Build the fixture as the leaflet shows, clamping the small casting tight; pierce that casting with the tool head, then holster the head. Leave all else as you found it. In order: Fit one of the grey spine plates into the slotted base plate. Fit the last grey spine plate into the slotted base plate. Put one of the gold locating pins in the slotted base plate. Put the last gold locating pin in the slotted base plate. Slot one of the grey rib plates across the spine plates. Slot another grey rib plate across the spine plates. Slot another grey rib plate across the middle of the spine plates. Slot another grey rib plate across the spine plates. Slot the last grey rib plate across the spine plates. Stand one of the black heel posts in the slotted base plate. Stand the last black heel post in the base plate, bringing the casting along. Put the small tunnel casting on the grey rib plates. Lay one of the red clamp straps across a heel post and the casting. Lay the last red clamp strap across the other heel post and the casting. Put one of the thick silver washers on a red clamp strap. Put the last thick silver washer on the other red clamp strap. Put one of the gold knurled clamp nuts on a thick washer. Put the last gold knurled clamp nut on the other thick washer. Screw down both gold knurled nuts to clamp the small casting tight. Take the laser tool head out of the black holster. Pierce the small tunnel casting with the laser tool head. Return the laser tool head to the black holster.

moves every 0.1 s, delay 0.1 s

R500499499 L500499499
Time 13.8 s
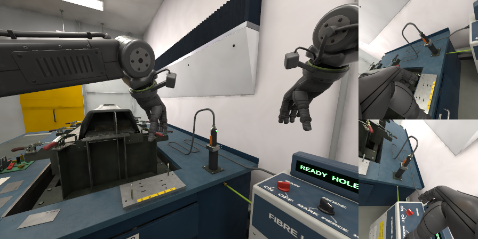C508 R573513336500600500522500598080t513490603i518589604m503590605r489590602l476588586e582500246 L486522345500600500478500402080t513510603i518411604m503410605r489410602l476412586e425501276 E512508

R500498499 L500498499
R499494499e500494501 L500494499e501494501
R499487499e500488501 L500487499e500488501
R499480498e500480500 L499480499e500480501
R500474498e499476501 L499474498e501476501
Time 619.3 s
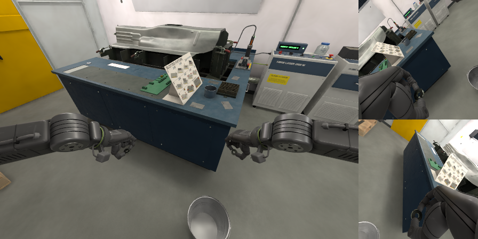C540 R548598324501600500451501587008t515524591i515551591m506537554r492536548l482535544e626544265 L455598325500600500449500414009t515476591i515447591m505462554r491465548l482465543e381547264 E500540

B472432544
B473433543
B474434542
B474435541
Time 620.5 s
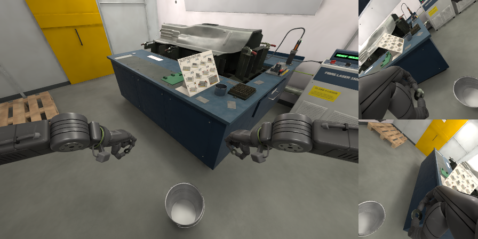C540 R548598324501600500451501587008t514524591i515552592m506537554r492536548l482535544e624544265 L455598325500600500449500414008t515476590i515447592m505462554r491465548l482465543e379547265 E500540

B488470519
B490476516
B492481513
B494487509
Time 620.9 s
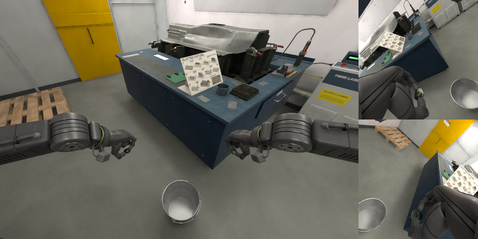C540 R548598324501600500451500587008t514524591i515552592m506537554r492536548l482535544e623544265 L455598325500600500449500414008t515475590i515446592m505462554r491465548l482465543e378547267 E500540

B497493505
hold
Lt500497499i500505498
hold
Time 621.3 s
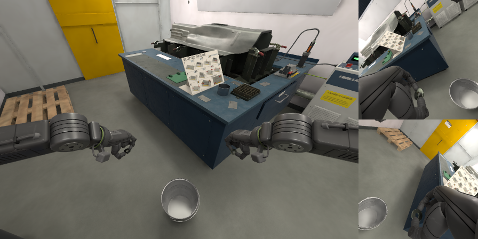C540 R548598324501600500451501587008t514524591i515552592m506537554r492536548l482535544e623544264 L455598325500600500449500414008t515475590i515446592m505462554r491465548l482465543e377547267 E500540

hold
hold
hold
B501497501
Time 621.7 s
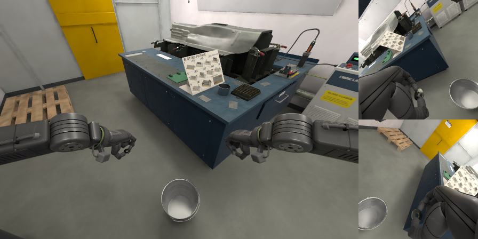C540 R548598323501600500451501587008t514524591i515552592m506537554r492536548l482535544e623544264 L455598325500600500449500414008t515476590i515447592m505462554r491465548l482465543e378547267 E500540

B503492502
B505487503
B506482503
B508477504
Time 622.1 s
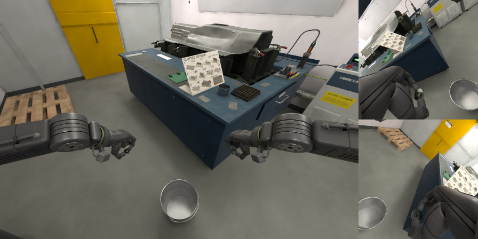C540 R548598324501600500451501587008t514524591i515552592m506537554r492536548l482535544e625544265 L455598325500600500449500414008t515476590i515447592m505462554r491465548l482465543e379547268 E500540

B509473505
B511469507
Rt502504498i501496498 B512464507
B514460508
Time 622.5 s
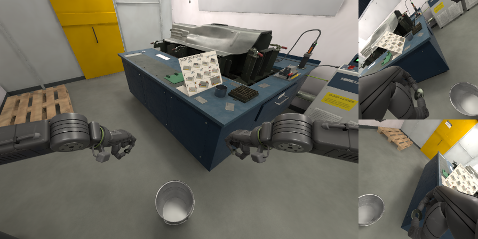C540 R548598324501600500451501587008t514524591i515552592m506537554r492536548l482535544e626544265 L455598325500600500449500414008t515476590i515447592m505462554r491465548l482465543e380547268 E500540

B515457509
B517453510
B518449510
B519446511
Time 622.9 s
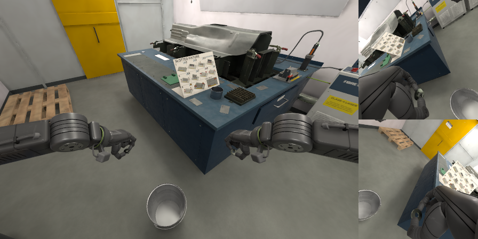C540 R548598324501600500451501587008t516524591i515552591m506537554r492536548l482535544e626544266 L455598325500600500449500414008t515476590i515447592m505462554r491465548l482465543e381547268 E500540

B520443512
B521440512
B522438512
B523436513
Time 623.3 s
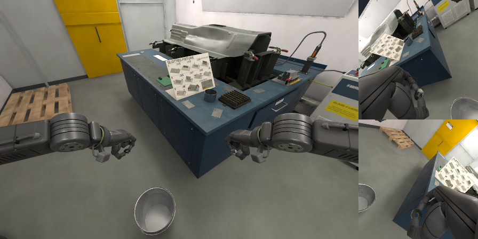C540 R548598324501600500451501587008t516524591i515552591m506537554r492536548l482535544e627544266 L455598325500600500449500414008t515476590i515447592m505462554r491465548l482465543e381547268 E500540

B524433514
B525432514
B525431514
B525430514
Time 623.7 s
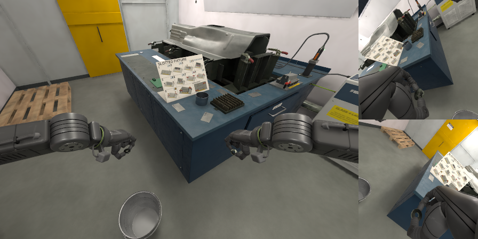C540 R548598324501600500451501587008t516524591i515552591m506537554r492536548l482535544e627544266 L455598325500600500449500414008t515476590i515447592m505462554r491465548l482465543e381547268 E500540

Lt499497499i501505497 B525429514
B525429514
B525429515
B525429515
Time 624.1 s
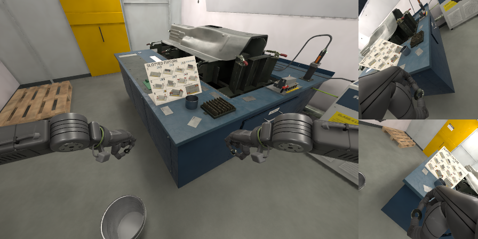C540 R548598324501600500451501587008t516524591i515552591m506537554r492536548l482535544e627544266 L455598325500600500449500414008t514476590i515447591m505462554r491465548l482465543e381547268 E500540

B525430514
B525431514
B525432514
B524434513
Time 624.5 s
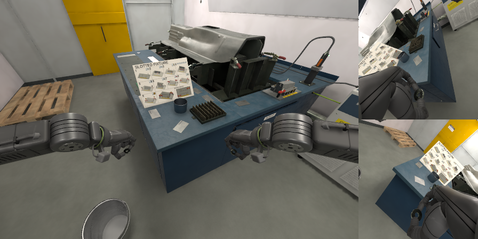C540 R548598324501600500451501587008t516524591i515552591m506537554r492536548l482535544e626544266 L455598325500600500449500414008t514476591i515447591m505462554r491465548l482465543e381547268 E500540

B523436513
B522438513
B521440512
Rt499504498i500497499 B520443511
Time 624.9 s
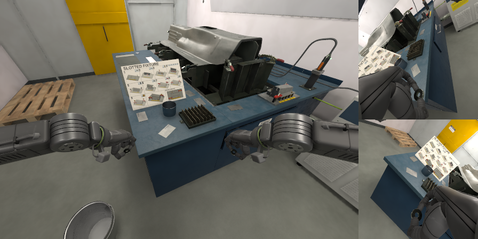C540 R548598323501600500451501587008t516524591i515552591m506537554r492536548l482535544e623544264 L455598324500600500449500414008t514476591i515447591m505462554r491465548l482465543e377547267 E500540

B519446511
B518449510
B516453509
B515457509
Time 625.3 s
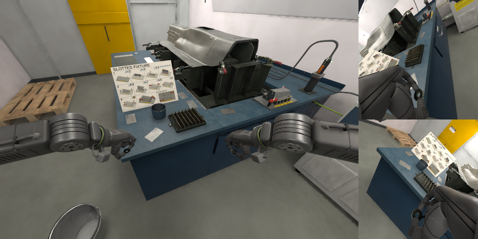C540 R548598323501600500451501587008t514524591i515552591m506537554r492536548l482535544e625544265 L455598324500600500449500414008t514476591i515447591m505462554r491465548l482465543e380547267 E500540

B514461508
B513465507
B511469506
B509473506
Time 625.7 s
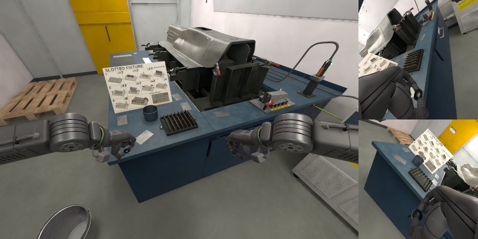C540 R548598323501600500451501587008t514524591i515552591m506537554r492536548l482535544e623544264 L455598324500600500449500414008t514476591i515447591m505462554r491465548l482465543e377547267 E500540

B507478505
B506483504
B505488502
B503492501
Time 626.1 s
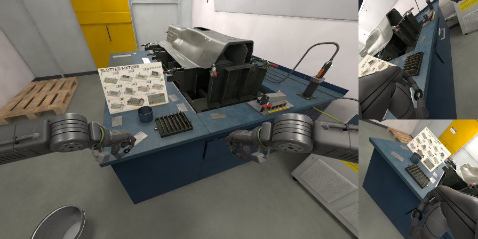C540 R548598323501600500451500587008t514524591i515552591m506537554r492536548l482535544e623544264 L455598324500600500449500414008t514476591i515447591m505462554r491465548l482465543e378547267 E500540

hold
B501497501
B502494502
B504489503
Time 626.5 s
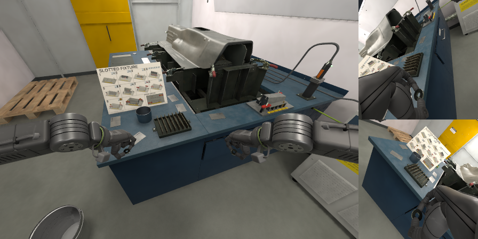C540 R548598323501600500451501587008t514524591i515552591m506537554r492536548l482535544e624544265 L455598325500600500449500414008t514476591i515447591m505462554r491465548l482465543e379547267 E500540

B506484503
B507478504
B509474505
B511470506
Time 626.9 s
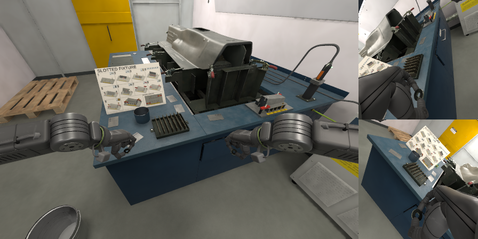C540 R548598323501600500451501587008t514524591i515552591m506537554r492536548l482535544e625544265 L455598325500600500449500414008t514476591i515447591m505462554r491465548l482465543e380547267 E500540

B512466507
B513461508
B515457509
Lt501496499i500504499 B517453509
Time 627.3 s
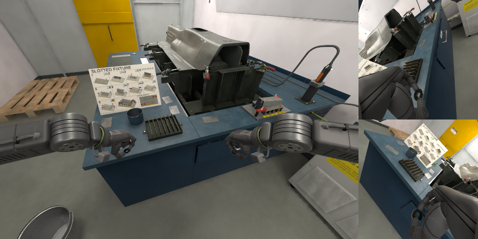C540 R548598324501600500451501587008t514524591i515552591m506537554r492536548l482535544e626544266 L455598325500600500449500414008t514476591i515447591m505462554r491465548l482465543e381547268 E500540

B518450510
B519447511
B520444512
Rt501505498i500497500 B521440512
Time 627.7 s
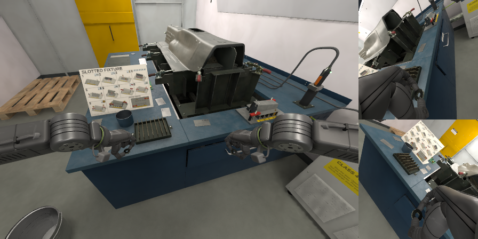C540 R548598324501600500451501587008t514524591i515552591m506537554r492536548l482535544e626544266 L455598325500600500449500414009t515476591i515447592m505462554r491465548l482465543e381547268 E500540

B522438512
B523436513
B524434514
B525432514
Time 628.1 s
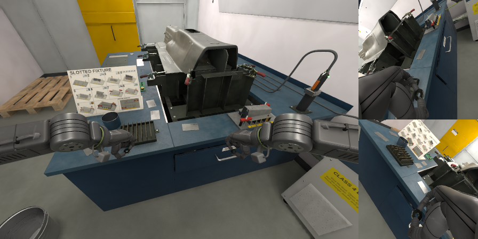C540 R548598324501600500451501587008t515524591i515552592m506537554r492536548l482535544e627544266 L455598325500600500449500414009t515476591i515447592m505462554r491465548l482465543e381547268 E500540

B525431514
B525430514
B525429514
B526429514
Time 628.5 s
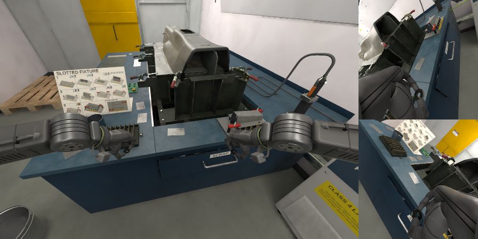C540 R548598323501600500451501587008t515524591i515552592m506537554r492536548l482535544e627544266 L455598325500600500449500414009t515476591i515447592m505462554r491465548l482465543e381547268 E500540

B526429515
B526429515
B525430514
B525431514
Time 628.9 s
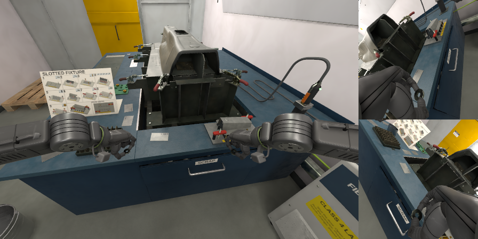C540 R548598323501600500451501587008t515524591i515552592m506537554r492536548l482535544e627544266 L455598325500600500449500414009t515476591i515447592m505462554r491465548l482465543e381547268 E500540

B524432514
B524434513
B523436513
B522438513
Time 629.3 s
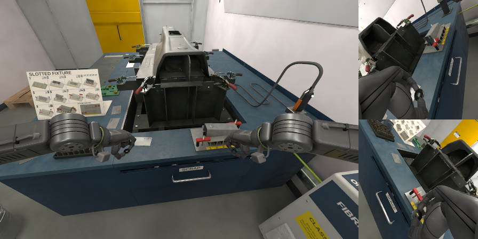C540 R548598324501600500451501587008t515524591i515552592m506537554r492536548l482535544e626544266 L455598325500600500449500414009t515476591i515447592m505462554r491465548l482465543e381547268 E500540

B521440512
B521443511
B520446511
B518449511
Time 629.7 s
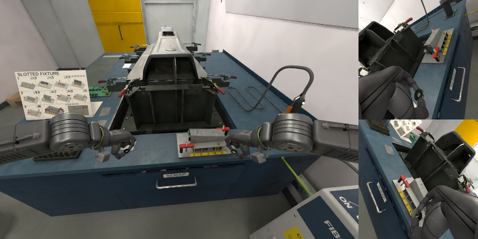C540 R548598323501600500451501587008t515524591i515552592m506537554r492536548l482535544e623544264 L455598325500600500449500414009t515476591i515447592m505462554r491465548l482465543e377547267 E500540

B516453510
B515457508
B514461507
B513465507
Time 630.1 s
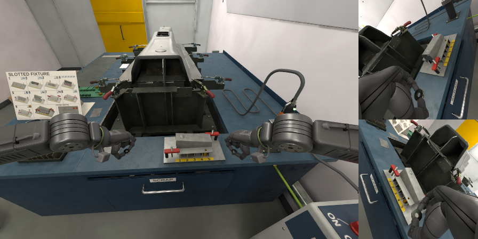C540 R548598323501600500451500587008t515524591i515552592m506537554r492536548l482535544e625544265 L455598324500600500449500414009t515476591i515447592m505462554r491465548l482465543e379547267 E500540

B511469507
B509474506
B507478504
B506483503
